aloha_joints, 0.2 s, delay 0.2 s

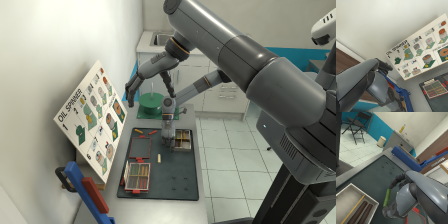R joints 0 73 -29 88 -63 58 84, 415 -335 64, 0 3 -100, 20 98 3, 33, tips 16 12 124, 26 79 125, 6 44 73, -13 40 65. L joints 119 42 -76 79 -92 88 -116, 534 -76 538, 0 0 -100, -100 0 0, 96, tips 17 13 122, 29 -106 123, 6 -107 125, -18 -107 121. Torso joints 758. Camera 592 439 859, -16 -79 -59, -98 18 3
[2.077, 0.727, -1.320, 1.387, -1.608, 1.531, -2.021, 1.00, 0.017, 0.013, 0.122, 0.029, -0.106, 0.123, 0.006, -0.107, 0.125, -0.018, -0.107, 0.121, 0.000, 1.280, -0.499, 1.529, -1.093, 1.006, 1.474, 0.35, 0.016, 0.012, 0.124, 0.026, 0.079, 0.125, 0.006, 0.044, 0.073, -0.013, 0.040, 0.065, 0.758]

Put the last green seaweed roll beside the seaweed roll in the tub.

[2.077, 0.727, -1.320, 1.386, -1.609, 1.530, -2.022, 1.00, 0.017, 0.013, 0.122, 0.029, -0.106, 0.123, 0.006, -0.107, 0.125, -0.018, -0.107, 0.121, -0.336, 1.394, -0.271, 1.528, -0.910, 0.996, 1.312, 0.34, 0.016, 0.012, 0.124, 0.026, 0.078, 0.125, 0.006, 0.044, 0.073, -0.013, 0.040, 0.066, 0.758]
